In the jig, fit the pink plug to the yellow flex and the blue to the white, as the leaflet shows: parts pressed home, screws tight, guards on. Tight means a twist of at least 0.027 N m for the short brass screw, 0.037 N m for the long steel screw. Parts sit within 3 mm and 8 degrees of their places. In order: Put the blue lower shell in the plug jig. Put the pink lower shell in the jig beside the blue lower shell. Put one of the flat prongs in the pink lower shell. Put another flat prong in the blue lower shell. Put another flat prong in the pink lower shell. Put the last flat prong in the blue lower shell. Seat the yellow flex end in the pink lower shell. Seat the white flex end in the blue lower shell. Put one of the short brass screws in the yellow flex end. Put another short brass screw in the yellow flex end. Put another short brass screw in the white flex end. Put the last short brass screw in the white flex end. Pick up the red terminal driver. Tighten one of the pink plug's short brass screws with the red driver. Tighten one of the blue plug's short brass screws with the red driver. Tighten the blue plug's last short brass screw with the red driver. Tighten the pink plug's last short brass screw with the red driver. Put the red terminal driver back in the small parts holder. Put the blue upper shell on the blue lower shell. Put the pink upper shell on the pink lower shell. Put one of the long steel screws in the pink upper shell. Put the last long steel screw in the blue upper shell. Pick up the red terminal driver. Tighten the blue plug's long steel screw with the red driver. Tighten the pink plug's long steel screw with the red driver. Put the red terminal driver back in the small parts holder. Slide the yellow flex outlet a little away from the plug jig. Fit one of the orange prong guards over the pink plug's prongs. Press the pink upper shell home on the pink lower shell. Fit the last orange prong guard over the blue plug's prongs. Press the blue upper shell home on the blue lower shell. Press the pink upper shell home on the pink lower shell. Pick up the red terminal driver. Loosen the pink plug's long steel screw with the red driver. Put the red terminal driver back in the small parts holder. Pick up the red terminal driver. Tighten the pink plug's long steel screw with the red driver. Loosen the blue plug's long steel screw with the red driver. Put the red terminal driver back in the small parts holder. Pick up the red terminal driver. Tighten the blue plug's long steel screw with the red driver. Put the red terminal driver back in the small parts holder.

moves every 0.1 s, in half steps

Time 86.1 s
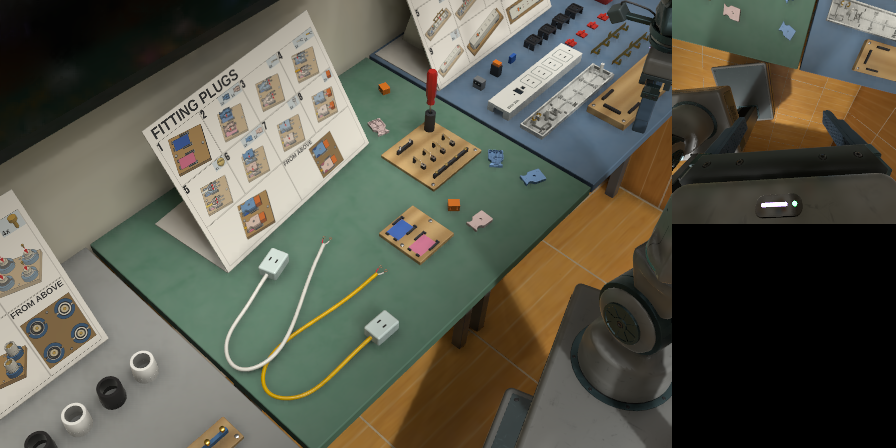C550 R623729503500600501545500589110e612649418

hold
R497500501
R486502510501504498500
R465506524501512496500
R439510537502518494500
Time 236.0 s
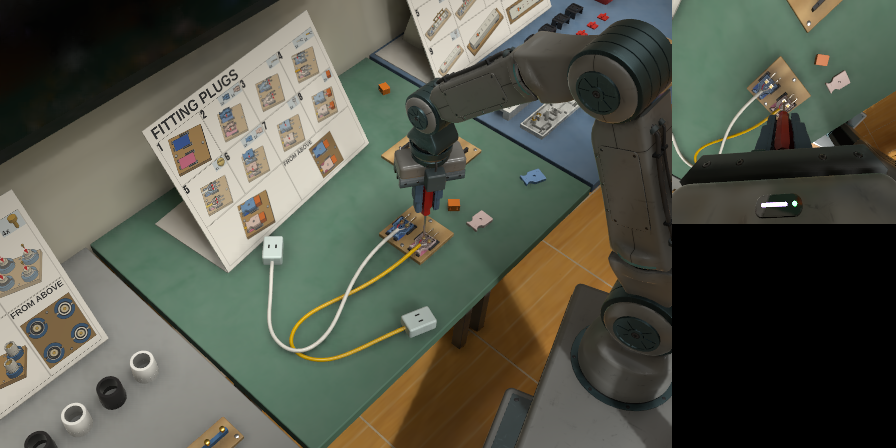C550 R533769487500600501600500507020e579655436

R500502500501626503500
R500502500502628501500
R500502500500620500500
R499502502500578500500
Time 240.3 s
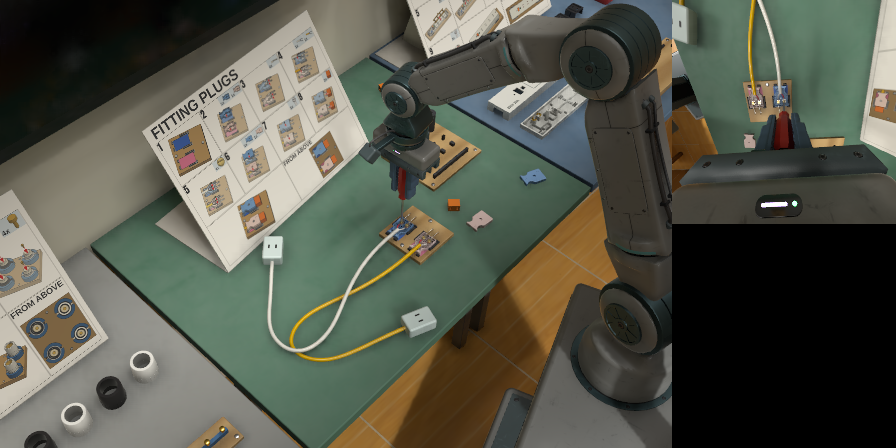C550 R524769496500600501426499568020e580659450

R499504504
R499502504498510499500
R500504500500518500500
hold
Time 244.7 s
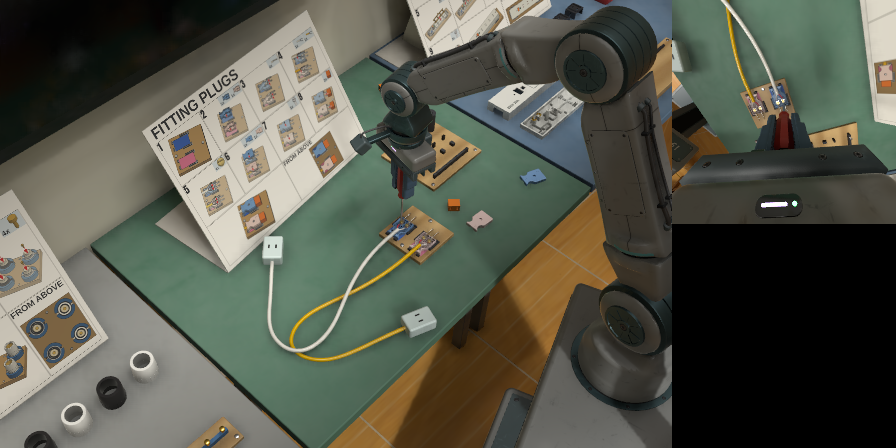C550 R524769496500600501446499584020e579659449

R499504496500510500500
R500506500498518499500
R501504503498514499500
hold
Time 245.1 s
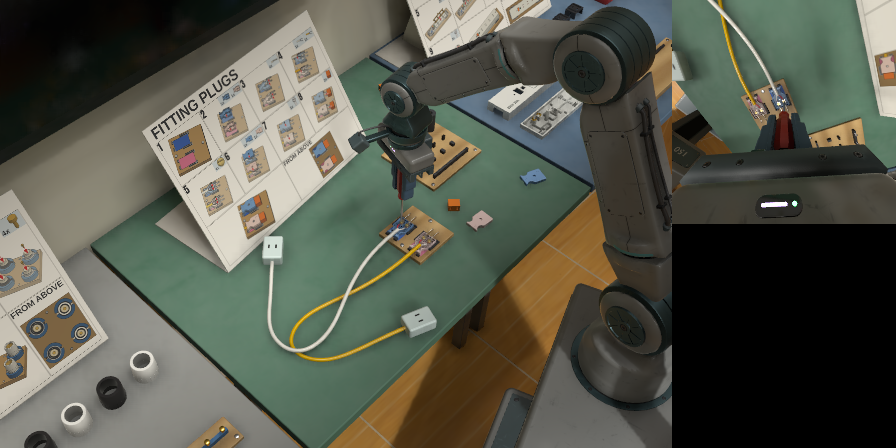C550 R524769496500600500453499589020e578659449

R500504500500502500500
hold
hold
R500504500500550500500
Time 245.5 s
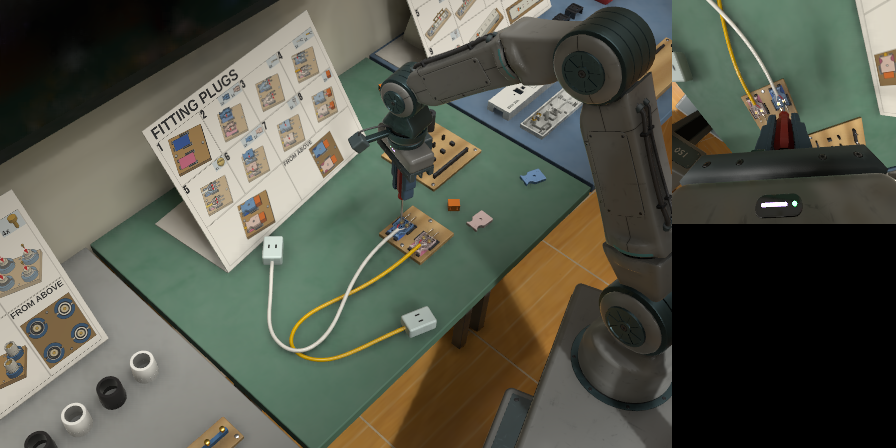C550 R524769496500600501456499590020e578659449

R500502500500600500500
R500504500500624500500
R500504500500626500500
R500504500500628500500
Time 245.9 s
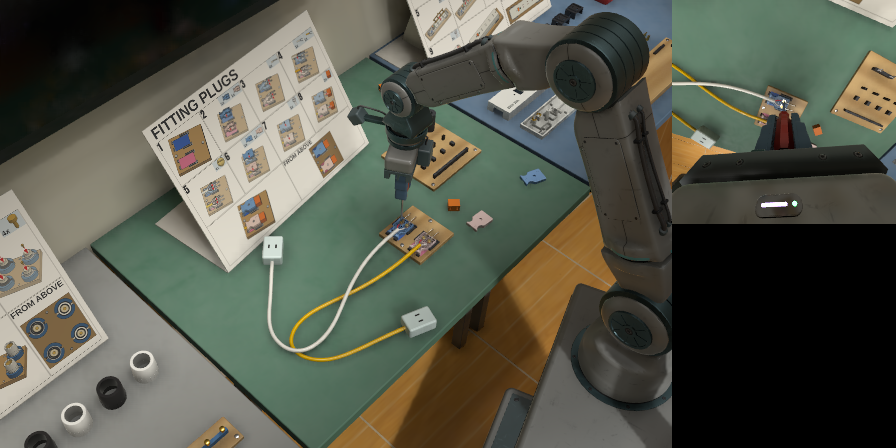C550 R524769496500600501539499592020e575659446

R500504500500628500500
R500504500500628500500
R500504500500628500500
R500504500500628500500
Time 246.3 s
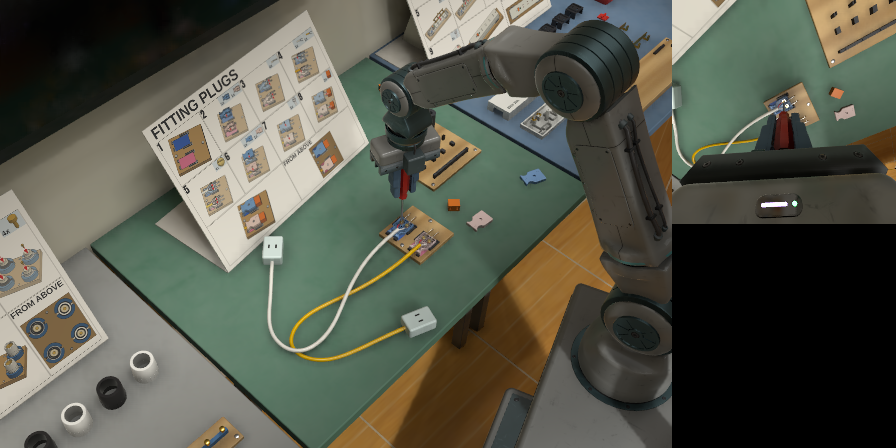C550 R524769496500600501596500527020e571660442

R500504500500628500500
R500504500500628500500
R500504500500628500500
R500504500500628500500
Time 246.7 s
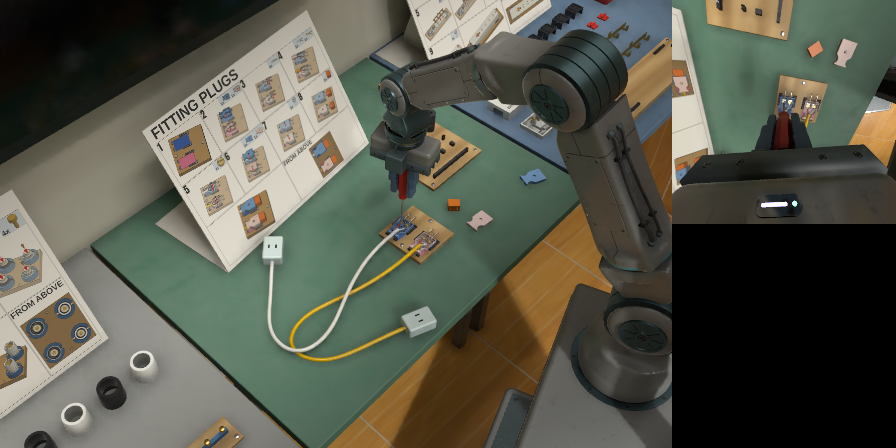C550 R524769496500600501581500441020e567660438

R500502500502620501500
R500498500
R500494500500508500500
R500494500499444502500
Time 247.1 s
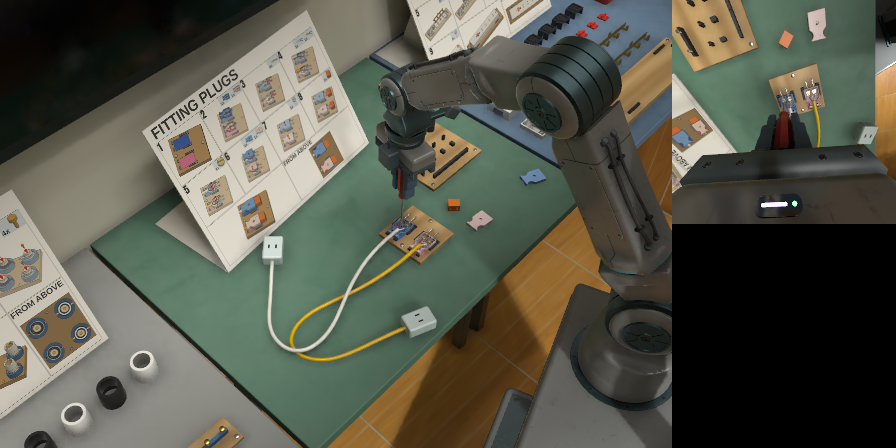C550 R524768496500600501557500418020e565661436

R500496500500400500500
R500498500500378500500
R499498502500374500500
R499498502500374500500
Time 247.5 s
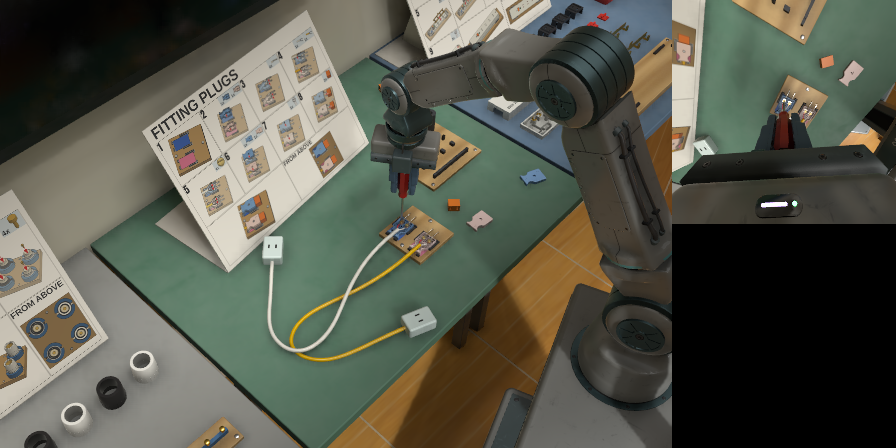C550 R524768496500600501599501489020e569660439

R500500500498374499500
R500500500498374499500
R500500500500374500500
R500500500500374500500
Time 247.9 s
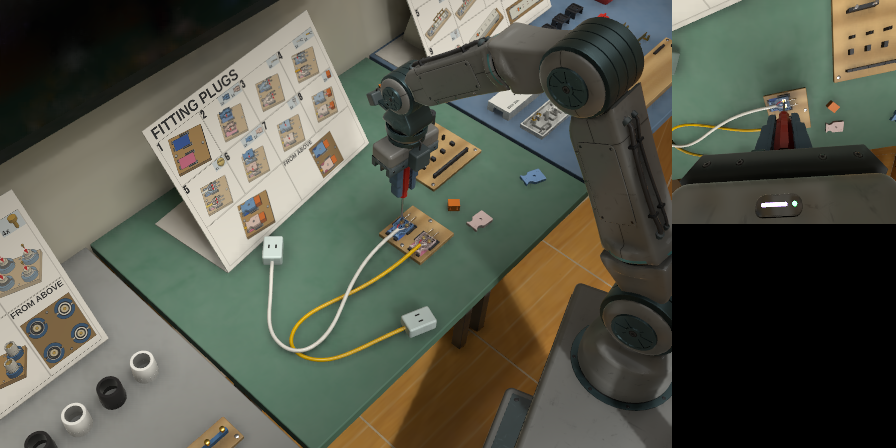C550 R524768496500600501578500562020e573659443

R501500498500374500500
R500500500500374500500
R500498500500374500500
R499500502500374500500
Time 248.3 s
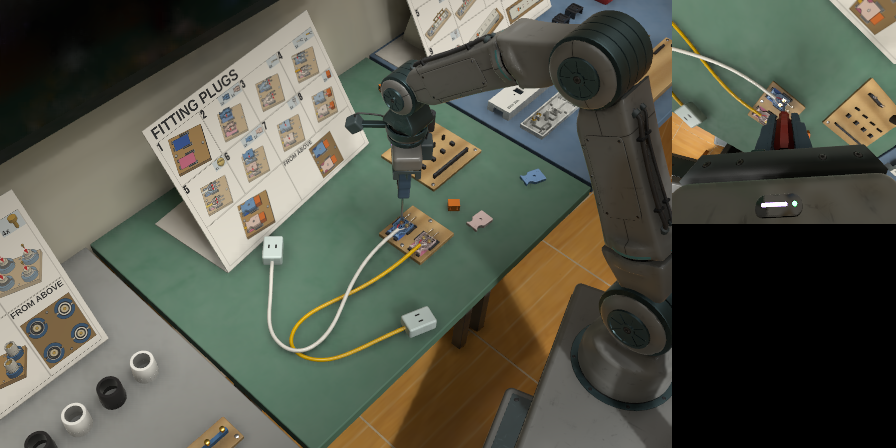C550 R524768496500600501489499599020e576659446

R499504502500382500500
R500504500500424500500
R501504498500468500500
R499502496
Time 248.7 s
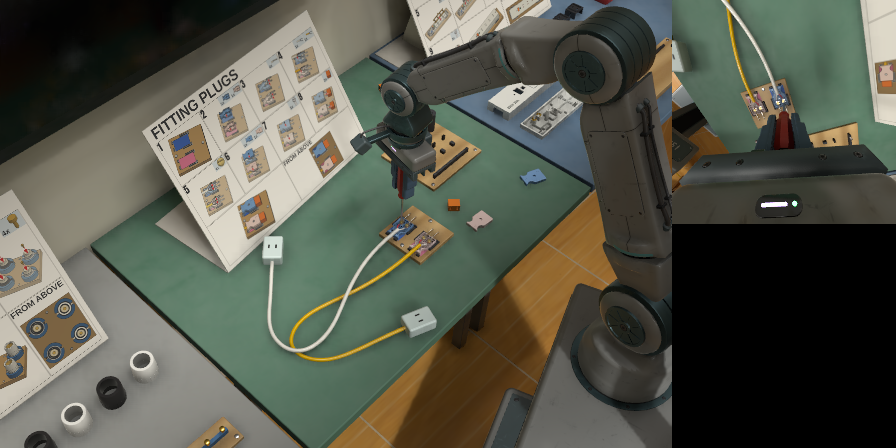C550 R524769496500600501446499584020e578659449

R500502494500502500500
R501504496500510500500
R500504500500518500500
R499502502498514499500
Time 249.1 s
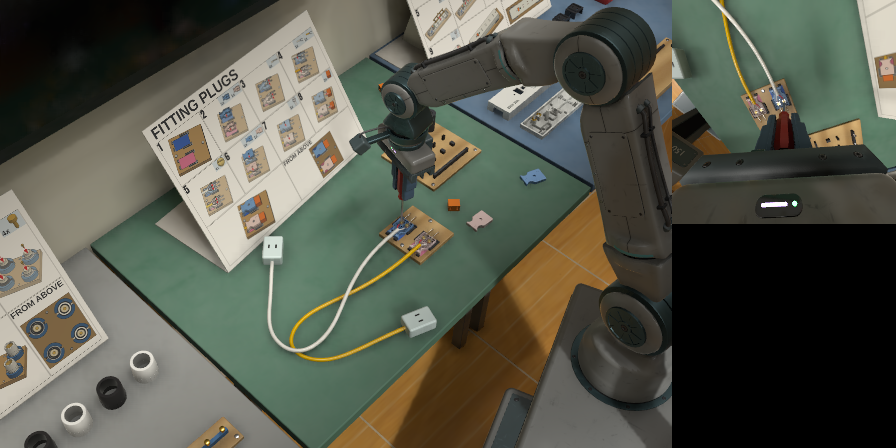C550 R524769496499600501451498587020e578659448

hold
hold
hold
R500504500500550500500
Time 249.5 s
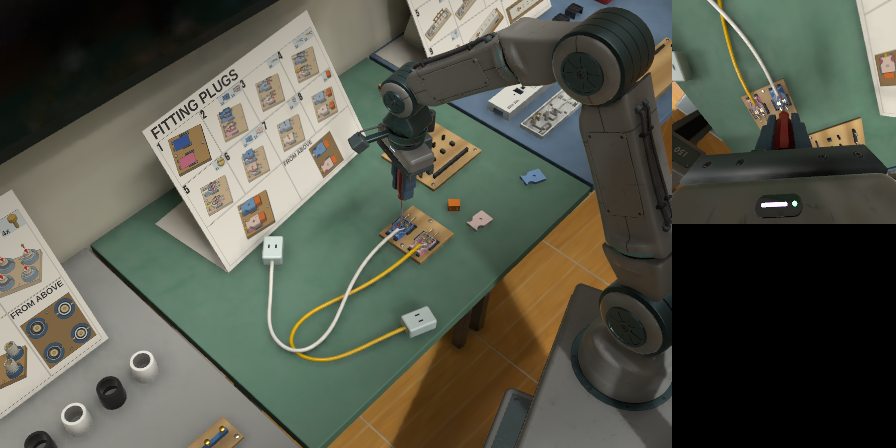C550 R524769496500600501456499590020e578659449

R500504500500600500500
R500502500500626500500
R500502500500628500500
R500504500500628500500
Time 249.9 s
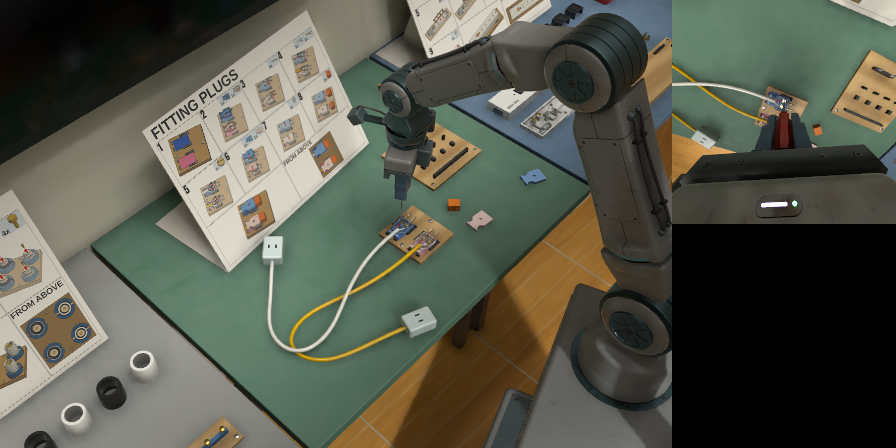C550 R524769496500600501540499592020e575659445

R500504500500628500500
R500504500500628500500
R500504500500628500500
R500504500500628500500
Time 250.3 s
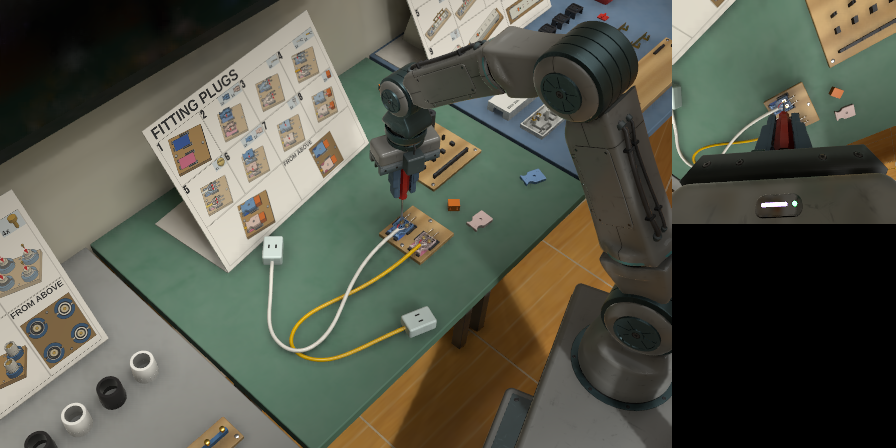C550 R524769496500600501593500537020e571660442

R500504500500628500500
R500504500500628500500
R500504500500628500500
R500504500500628500500
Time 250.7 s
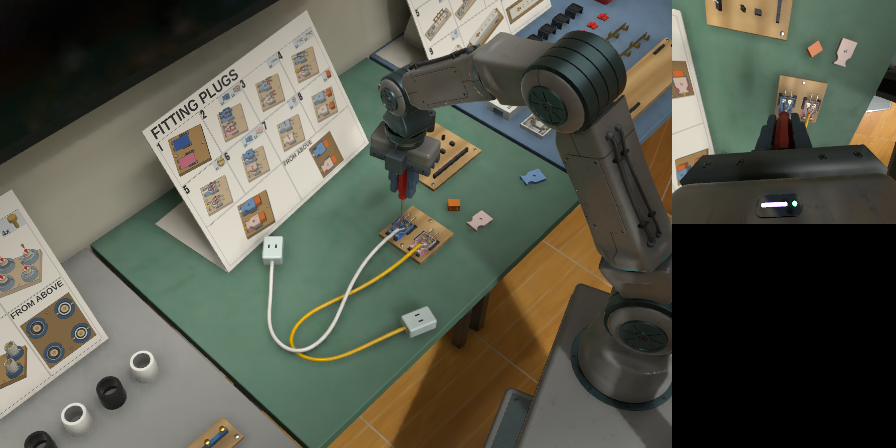C550 R524769496500600501581500441020e567660438

R500502500502618501500
R500498500502568501500
R500494500500506500500
R500494500499442502500
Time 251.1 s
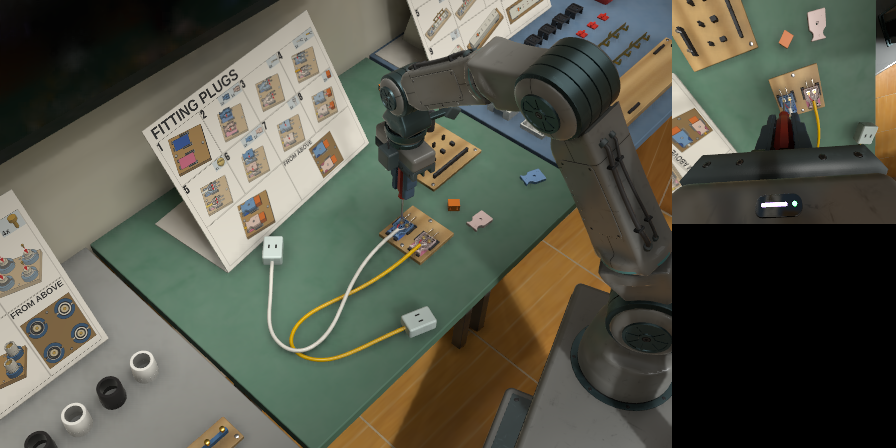C550 R524769496500600501553501415020e565661435

R500496500500400500500
R500498500500378500500
R499498502500374500500
R500498500498374499500
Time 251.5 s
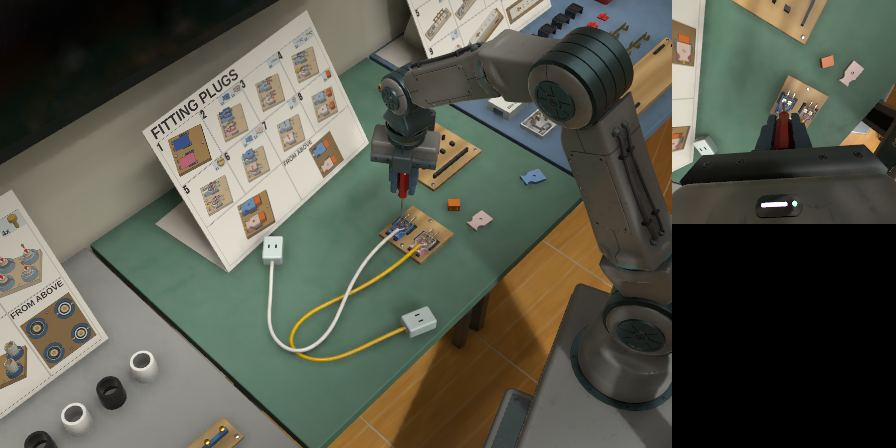C550 R524768496500600501599500489020e569660439

R500500500498374499500
R500500500500374500500
R500500500500374500500
R500500500500374500500
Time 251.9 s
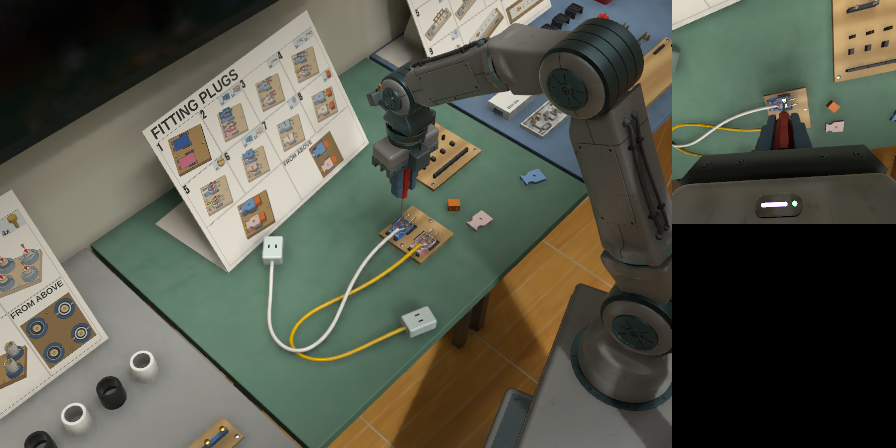C550 R524768496500600501571500571020e573659442

R500500500500374500500
R502498501500374500500
R500498500500374500500
R500502500500374500500
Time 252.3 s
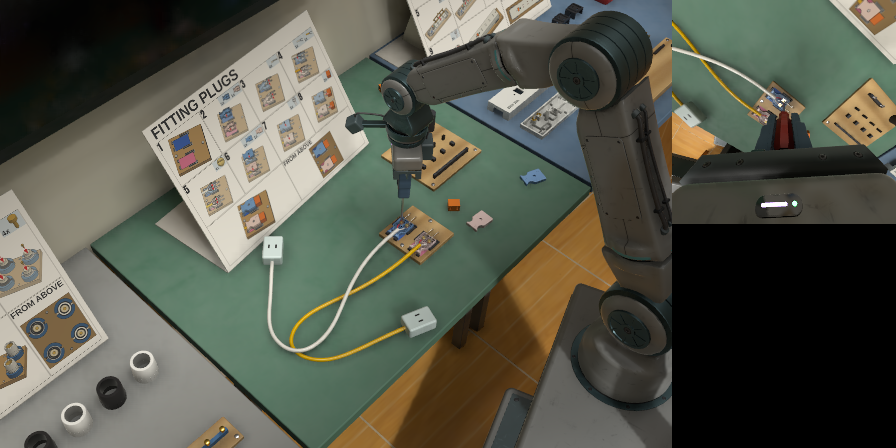C550 R524768496500600501489499599020e576659446

R499504502500382500500
R500504500500424500500
R500504500500470500500
R501504496
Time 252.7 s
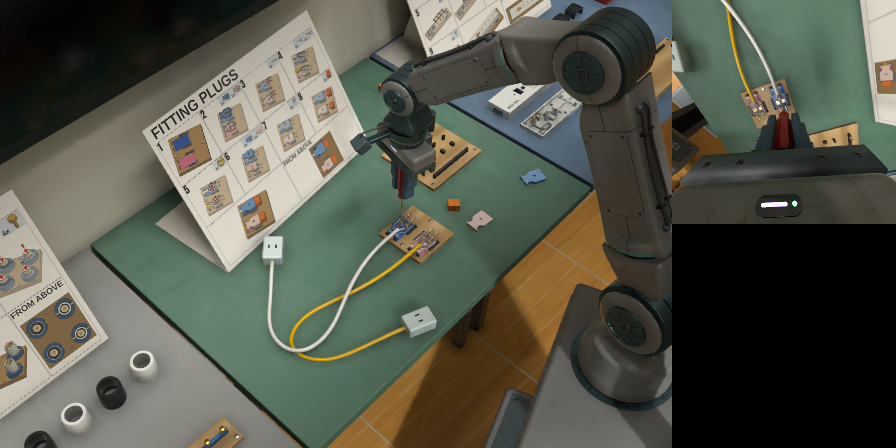C550 R524769496499600501446499584020e578659449

R500502494
R499504496500510500500
R499504502500518500500
R501504503498514499500
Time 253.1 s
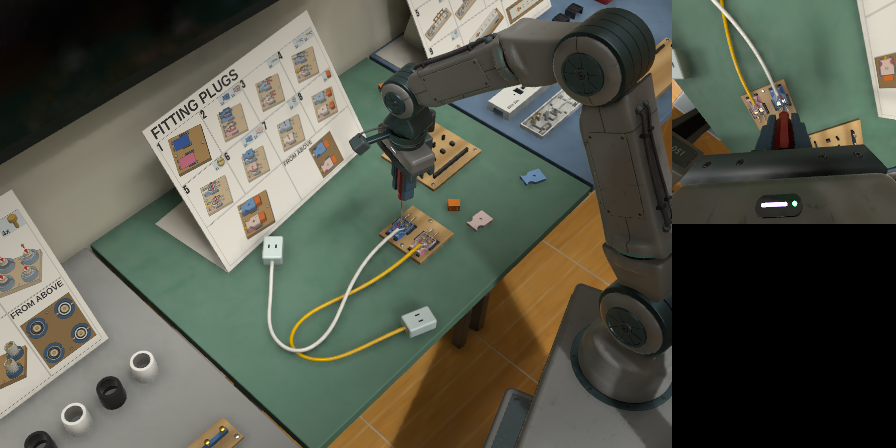C550 R524769496499600501453499588020e578659448

hold
hold
hold
R500502500500550500500
R500502500500600500500
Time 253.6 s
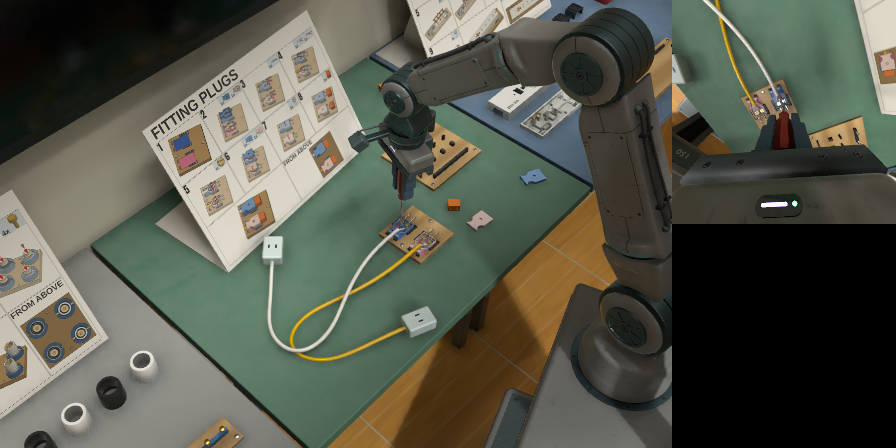C550 R524769496499600500464499593020e577659448

R500504500501626498500
R500504500500628500500
R500504500500628500500
R500504500500628500500
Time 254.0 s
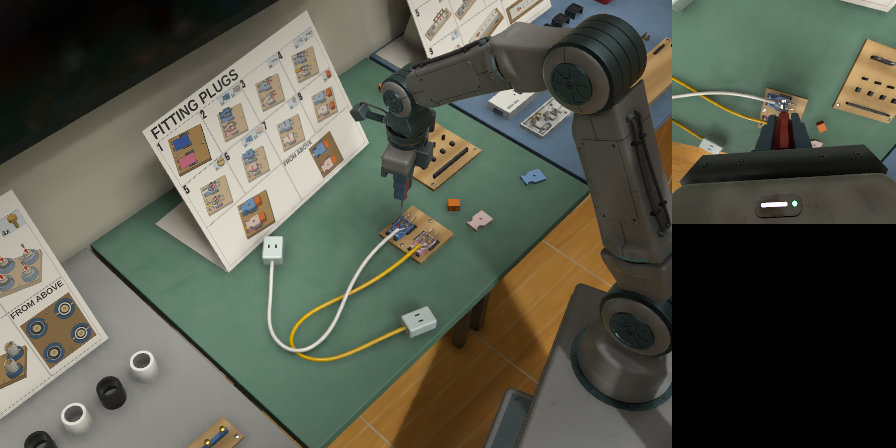C550 R524769496499600501550499587020e574659444

R500504500500628500500
R500504500500628500500
R500504500500628500500
R500504500500628500500
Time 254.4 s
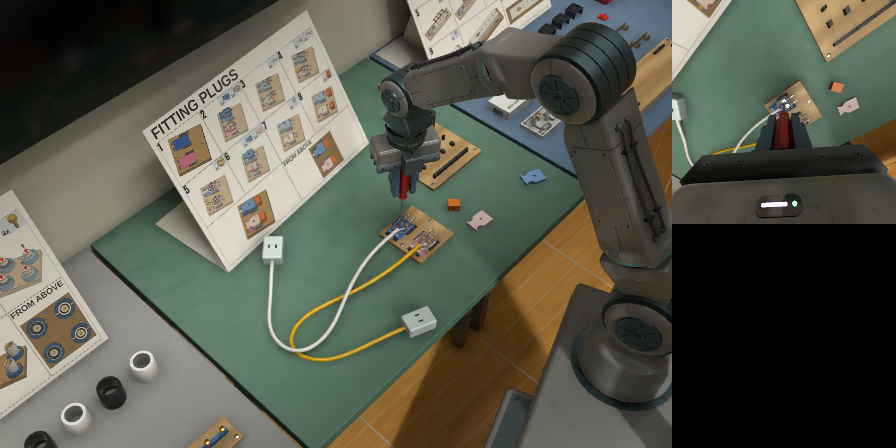C550 R524769496500600501599500515020e570660440

R500504500500628500500
R500504500499628502500
R500504500500628500500
R500502500500618500500
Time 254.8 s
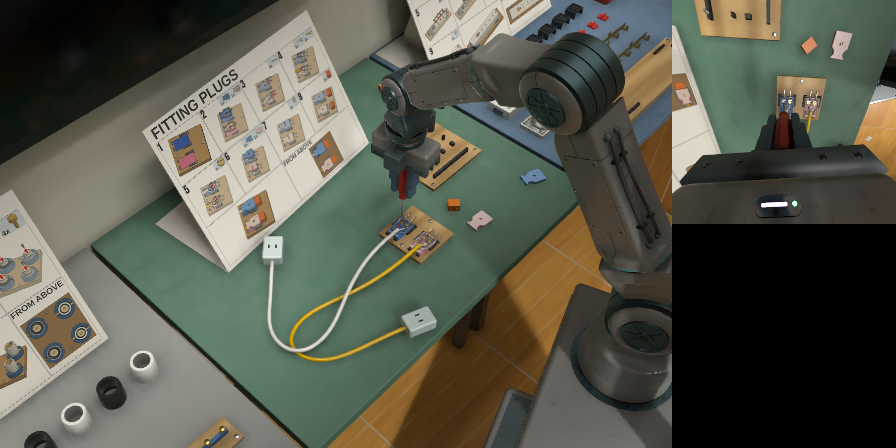C550 R524769496500600500574500432020e566661437

R500498500502568501500
R500494500502508501500
R500494500500444500500
R500496500500398500500
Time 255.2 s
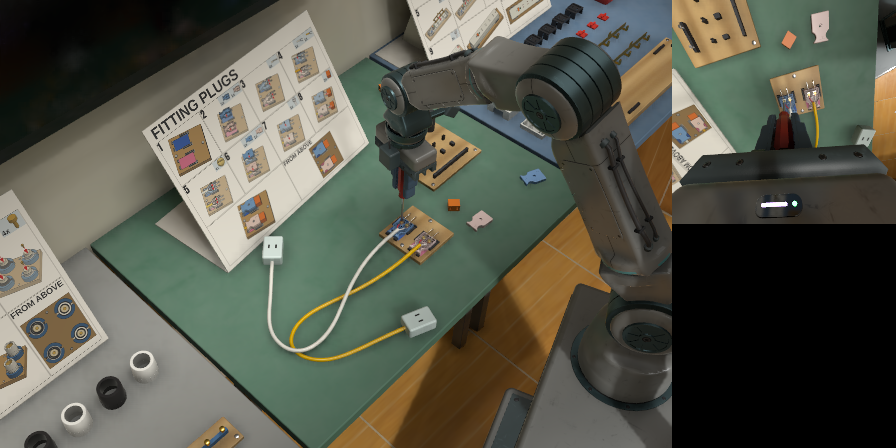C550 R524768496500600501564501423020e565661436

R500498500500378500500
R500498500500374500500
R500500500498374499500
R500500500498374499500
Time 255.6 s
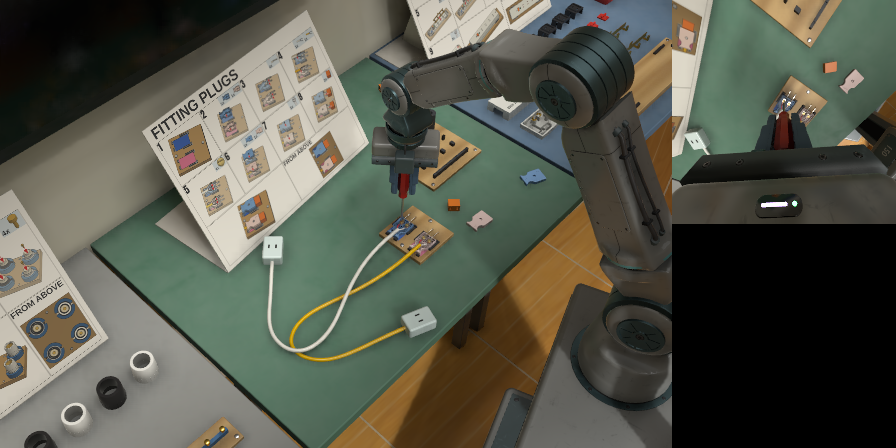C550 R524768496500600501600500500020e570660439

R500500500500374500500
R500500500500374500500
R500500500500374500500
R500498500500374500500
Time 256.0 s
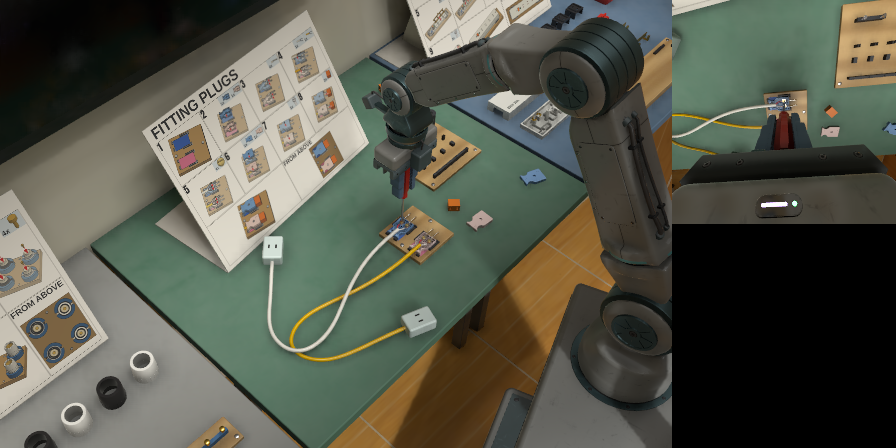C550 R524768496500600501571500571020e573659443

R500498500500374500500
R500500500500374500500
R499502502500374500500
R500504500500382500500
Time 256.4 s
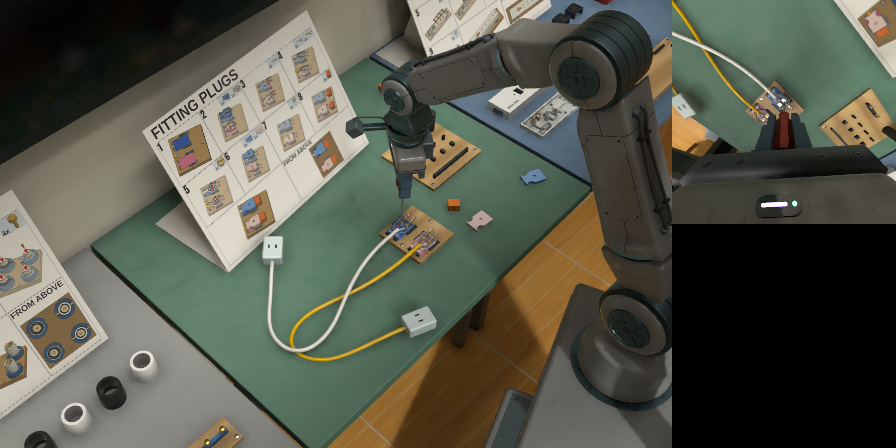C550 R524768496499600501478499597020e577659447

R500504500500424500500
R500504500500470500500
R499502496
R500502494
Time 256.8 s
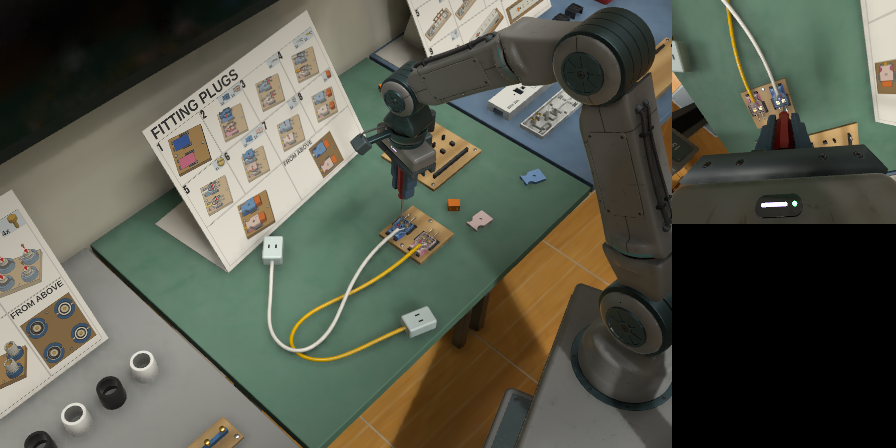C550 R524769496499600501447499585020e578659448

R501504496500510500500
R499504502500518500500
R499504502498514499500
hold
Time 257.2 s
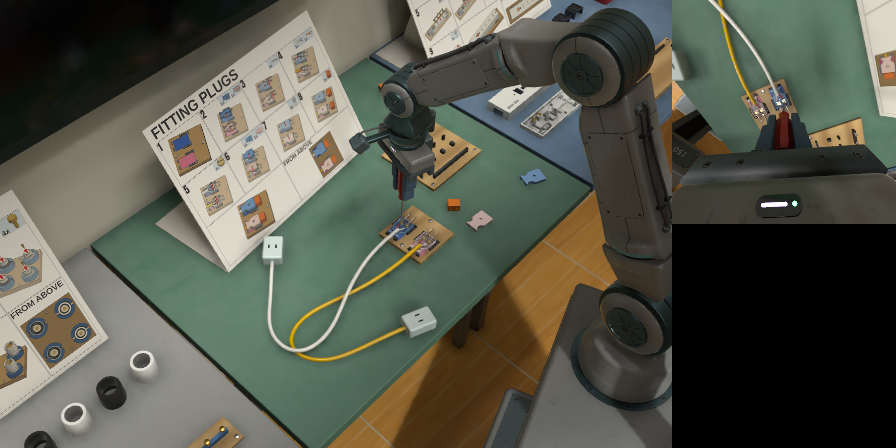C550 R524769496500600501454499589020e577659448

hold
hold
R500502500500550500500
R500504500500600500500
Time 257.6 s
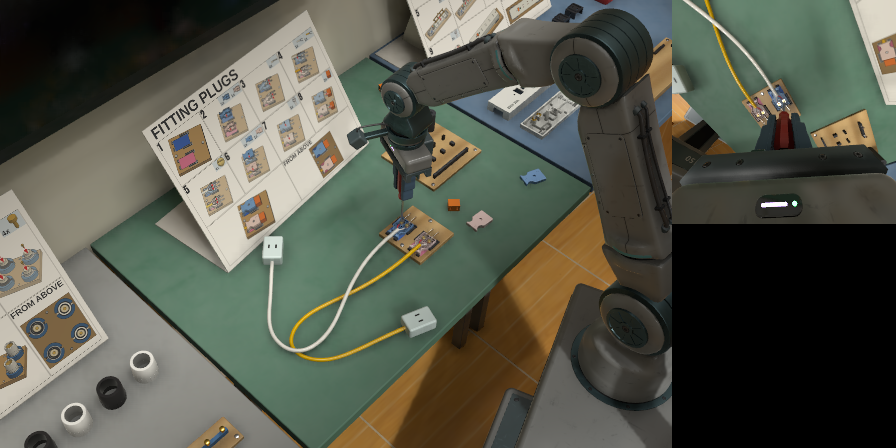C550 R524769496500600501474499597020e577659448

R500504500500626500500
R500502500500628500500
R499504502500628500500
R500504500500628500500
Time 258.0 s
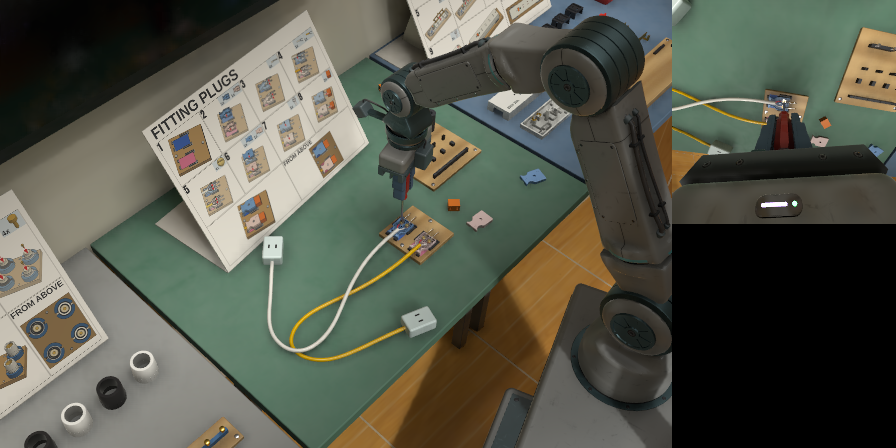C550 R524769496500600501559500581020e573659444

R500504500500628500500
R500504500500628500500
R500504500500628500500
R500504500500628500500
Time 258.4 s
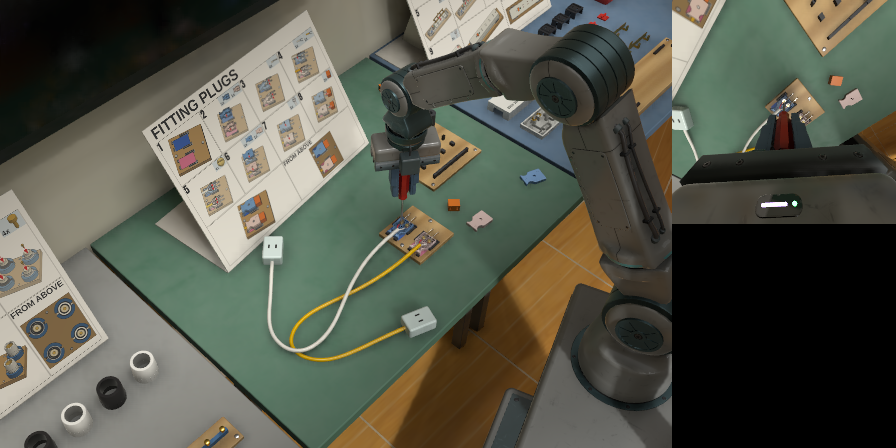C550 R524769496500600501600500504020e570660440

R500504500500628500500
R500504500500628500500
R500504500500626500500
R500502500500616500500
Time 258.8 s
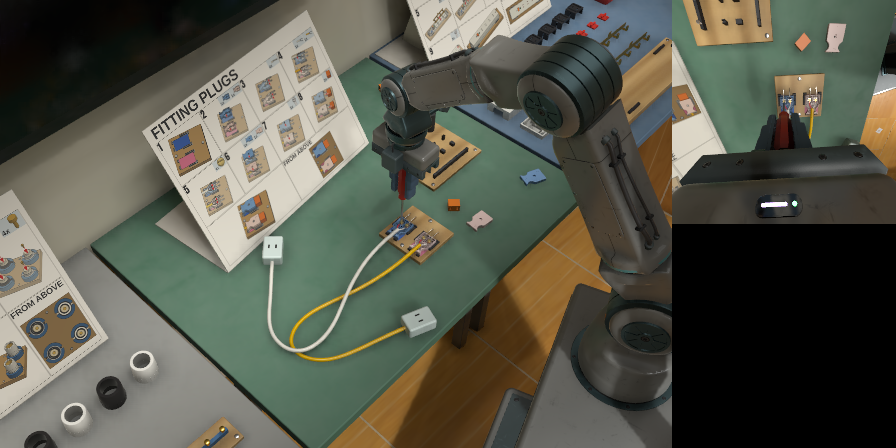C550 R524769496500600501566501425020e565661436

R500498500500568500500
R500494500500508500500
R500494500500444500500
R500496500500400500500
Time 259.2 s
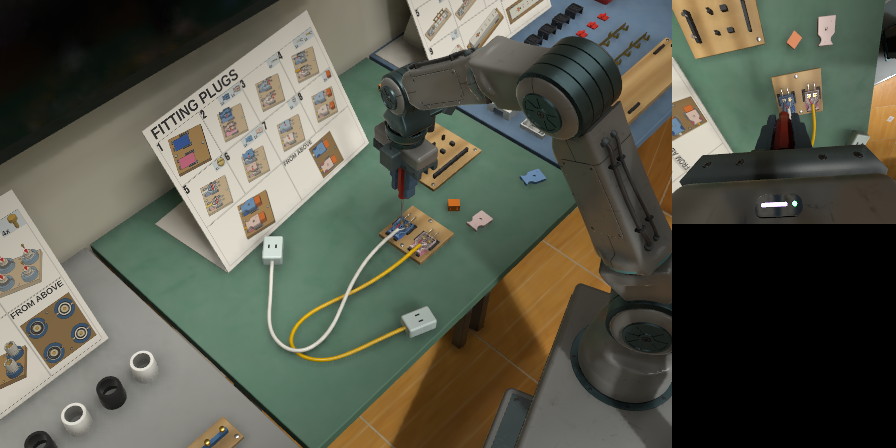C550 R524768496500600501571501430020e565661435

R500498500500378500500
R500498500500374500500
R502498501500374500500
R500500500500374500500
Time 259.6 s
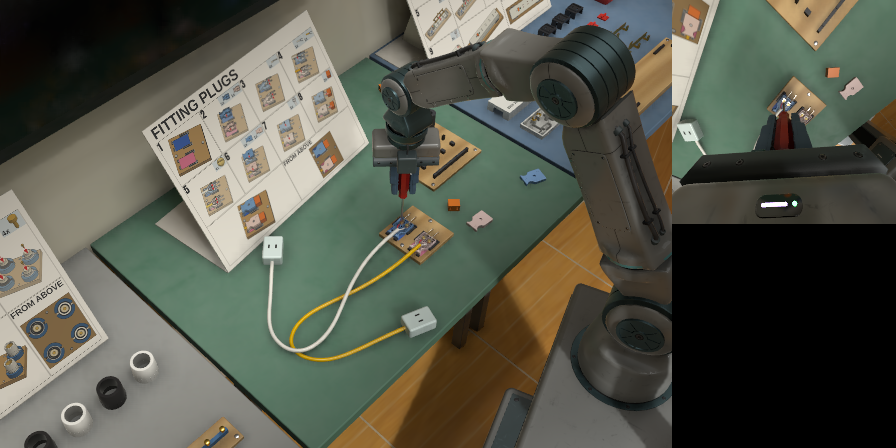C550 R524768496500600501599500511020e570659439

R500500500498374499500
R500500500498374499500
R499500502500374500500
R499500502500374500500
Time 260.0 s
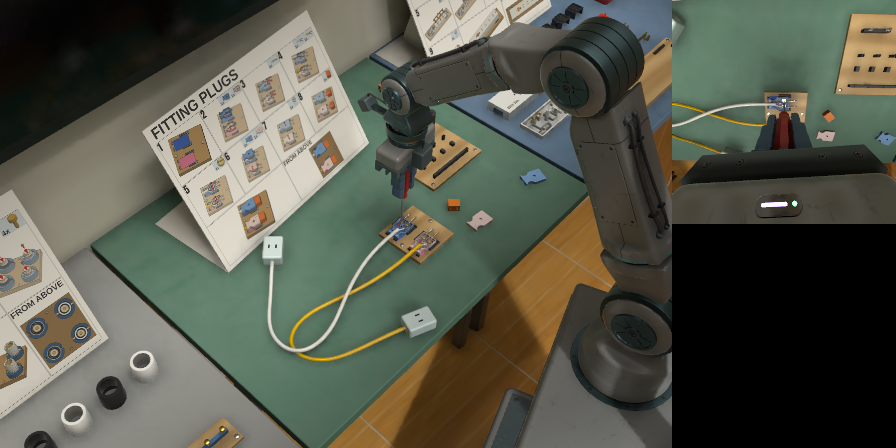C550 R524768496499600501553500585020e573659443

R500500500500374500500
R500500500500374500500
R500500500500374500500
R500502500500382500500
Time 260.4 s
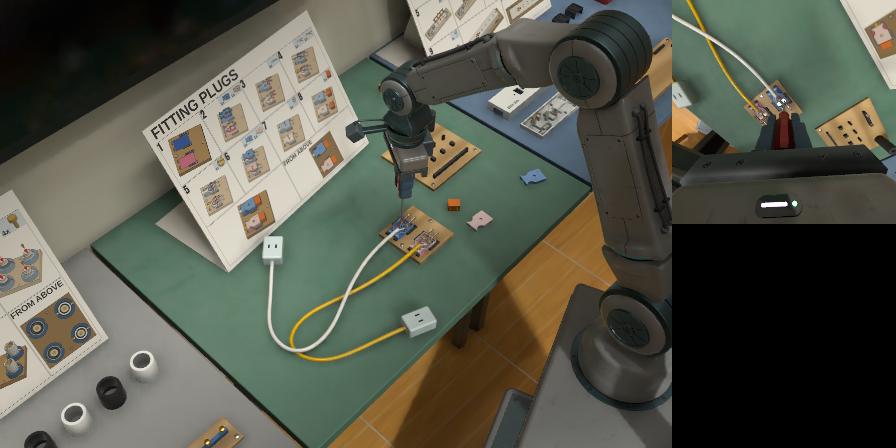C550 R524768496500600500468500595020e577659447

R500504500500424500500
R500504500500468500500
R499504496
R500502494500502500500
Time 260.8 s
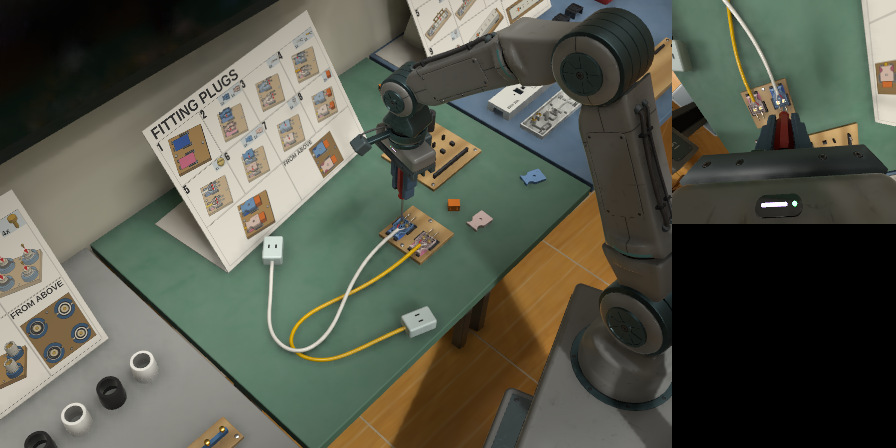C550 R524769496500600501446499584020e578659448

R501504496500510500500
R499504502500518500500
R499504502
R499502502500506500500
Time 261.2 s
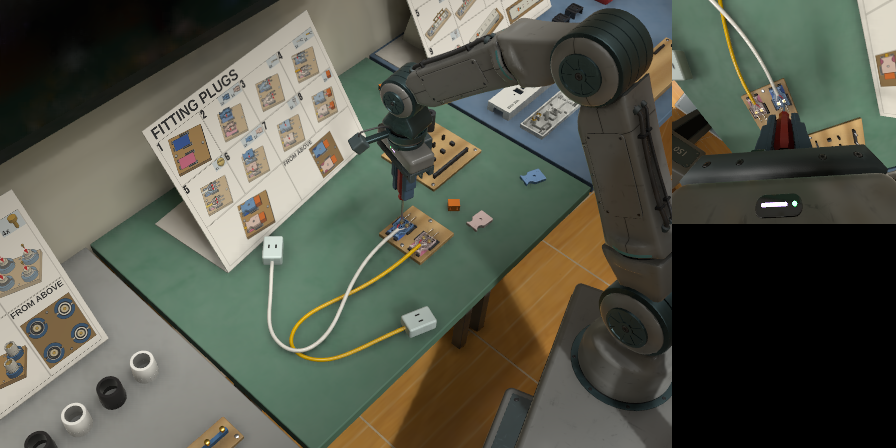C550 R524769496500600501453499588020e577659448

hold
R500502500499502502500
hold
hold
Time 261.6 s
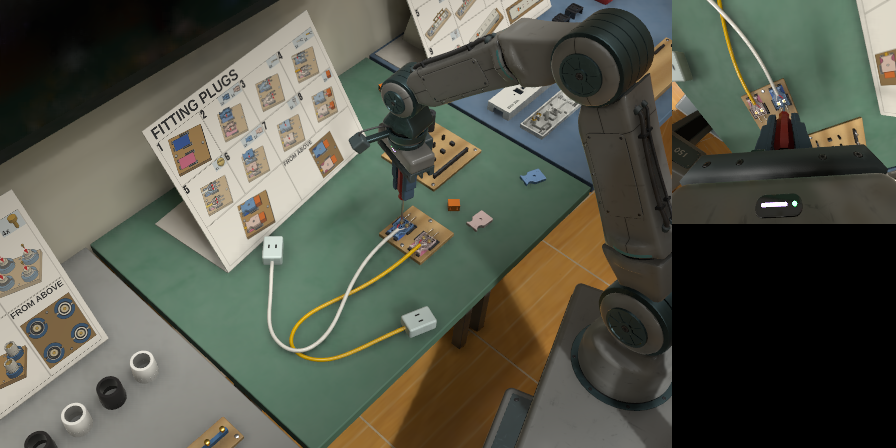C550 R524769496500600501454499589020e577659448

hold
R500504500500550500500
R500504500500600500500
R500502500500626500500
